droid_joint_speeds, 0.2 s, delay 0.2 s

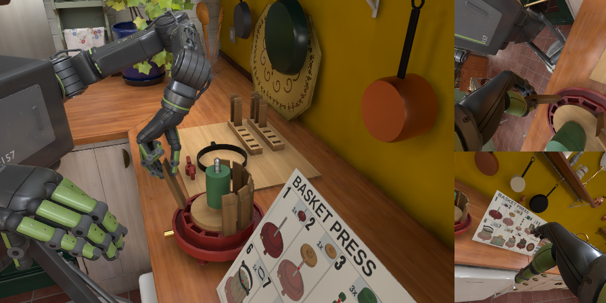R joints 117 76 -88 117 -94 61 -153, 478 -279 1223, 31 11 -94, 89 32 33, 96, tips 15 -12 123, 21 106 124, 4 106 125, -13 107 122, -28 104 102. L joints 113 32 -104 97 137 -78 -117, 411 59 1091, 29 -27 -92, 95 22 24, 7, tips 16 -35 124, 24 -57 125, 6 -57 125, -10 -43 56, -22 -42 51. Torso joints 452. Base. Camera 730 -478 1502, -28 81 -51, 95 32 -1

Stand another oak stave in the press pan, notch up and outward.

[0.00, 0.00, 0.00, 0.00, 0.00, 0.00, 0.00, 0.00, 0.000, 0.000, 0.000, 0.000, 0.000, 0.000, 0.000, 0.000, 0.000, 0.000, 0.000, 0.000, 0.000, 0.000, 0.000, 0.02, -0.12, -0.04, -0.02, -0.15, -0.08, -0.07, 1.00, 0.000, 0.000, 0.000, 0.000, 0.000, 0.000, 0.000, -0.002, 0.006, 0.000, 0.000, 0.000, 0.000, 0.000, 0.000, 0.000, 0.000, 0.000, 0.00]
